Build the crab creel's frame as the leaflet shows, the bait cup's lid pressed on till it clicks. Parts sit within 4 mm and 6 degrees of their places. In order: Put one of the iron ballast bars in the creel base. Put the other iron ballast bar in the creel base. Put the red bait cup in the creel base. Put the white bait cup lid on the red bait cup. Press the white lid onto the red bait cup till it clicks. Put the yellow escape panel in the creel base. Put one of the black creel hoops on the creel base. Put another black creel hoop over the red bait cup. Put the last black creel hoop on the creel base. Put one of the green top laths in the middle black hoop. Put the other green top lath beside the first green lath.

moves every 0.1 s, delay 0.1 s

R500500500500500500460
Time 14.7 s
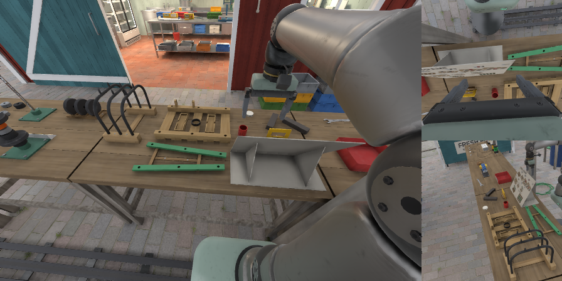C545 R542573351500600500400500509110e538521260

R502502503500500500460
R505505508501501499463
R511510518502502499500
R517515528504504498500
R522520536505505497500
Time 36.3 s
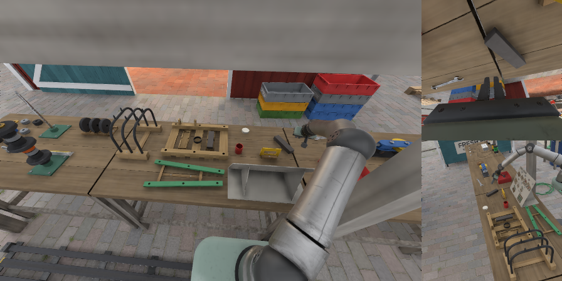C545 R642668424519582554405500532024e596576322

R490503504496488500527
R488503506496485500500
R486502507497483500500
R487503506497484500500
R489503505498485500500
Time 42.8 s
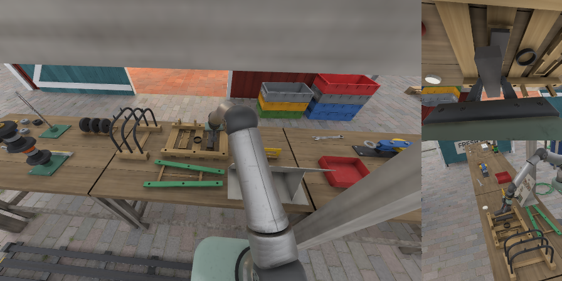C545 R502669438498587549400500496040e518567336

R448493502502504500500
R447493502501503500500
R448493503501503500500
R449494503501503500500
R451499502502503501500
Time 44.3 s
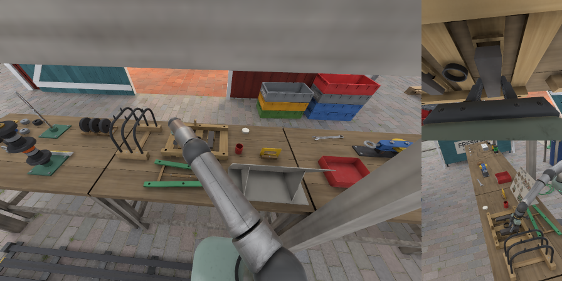C545 R453682442504587549400500509040e488600336

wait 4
R500494499
hold
hold
hold
R499499500502501499500
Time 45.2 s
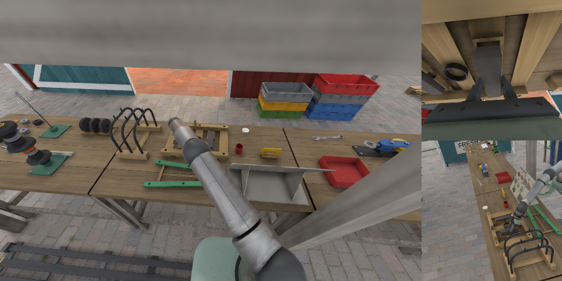C545 R453682442504587549400500509040e488600336

R499502500
R499503499
R500500500
R500500499
R500501499
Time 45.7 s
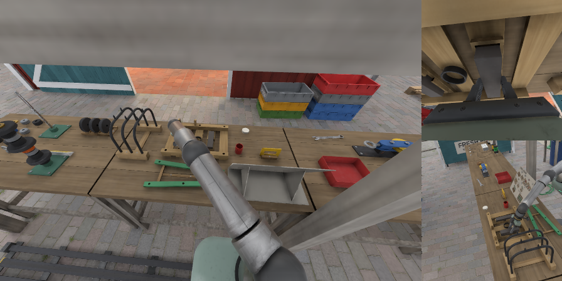C545 R453684442505586550400501510040e487603336

R500502499
R500503500
hold
R500497499
hold
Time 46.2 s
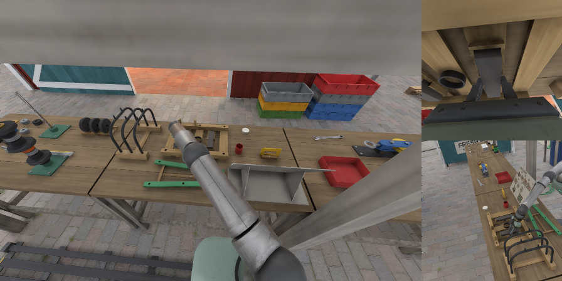C545 R453688442505586550400501510040e487605336

hold
R500499500500500500518
hold
hold
hold
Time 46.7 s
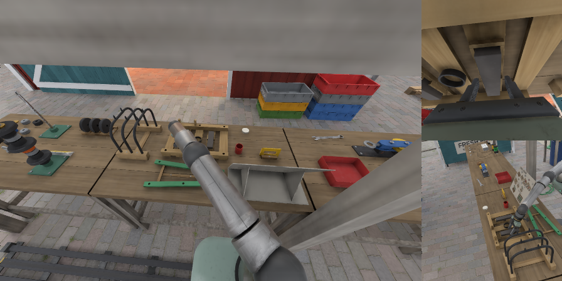C545 R453687443505586550400500510058e487605336

hold
hold
hold
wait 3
R500501500
hold
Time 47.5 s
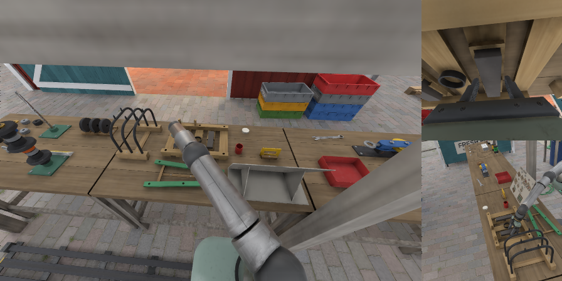C545 R453687442505586550400500510058e487605336

R501501500
hold
hold
hold
R500493500
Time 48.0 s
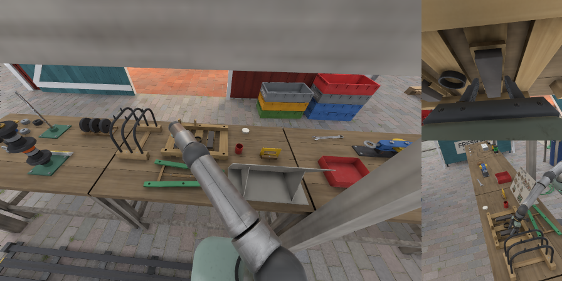C545 R453688442505586550400501510058e487605336

R500485499500500500518
R503476498
R509472497499500500500
R524478494497500500500
R538487491497500500500
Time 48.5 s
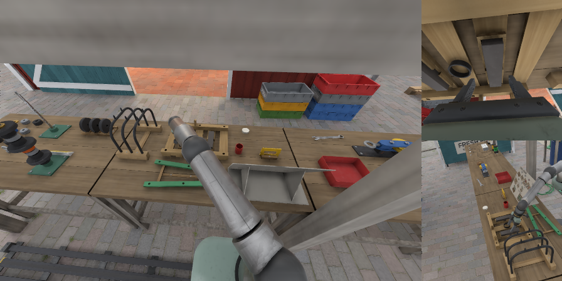C545 R456677441505587549400500510076e488596335

R547491489497500500500
R551492487496500500500
R552493486495500501500
R553493487495500501500
R552493487496500500500
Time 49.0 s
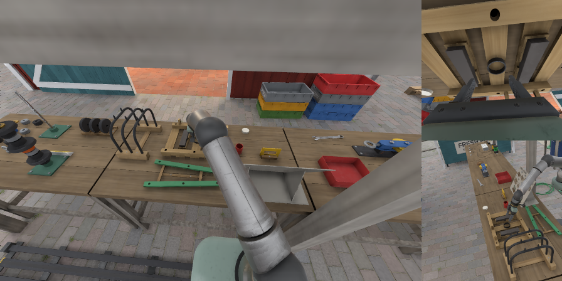C545 R483673434504590543400500510076e500575334

R552493487496500500500
R552492487496501500500
R553492487496501500500
R552493486495500500500
R552493487495500500500
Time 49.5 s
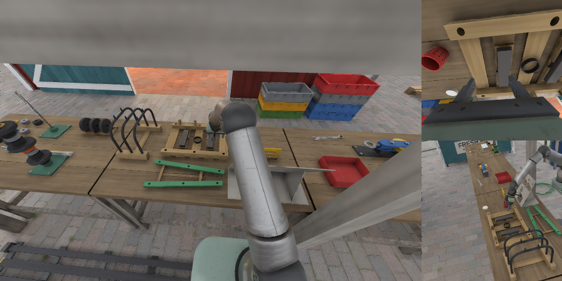C545 R513668426504593536401501510076e518562333

R552493487496500500500
R552493486496500501500
R550494487496500501500
R545497489496500500500
R532509492497500500500
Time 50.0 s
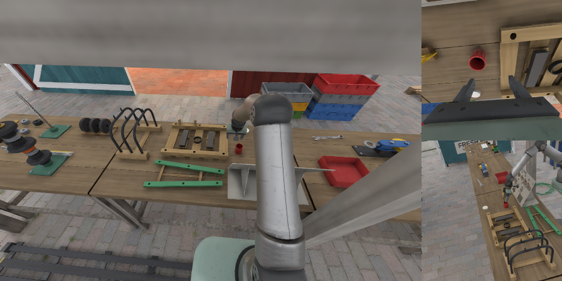C545 R541665419503596529400500510076e537554330

R519520495498500500500
R508521498
R502516500
R500509500
hold
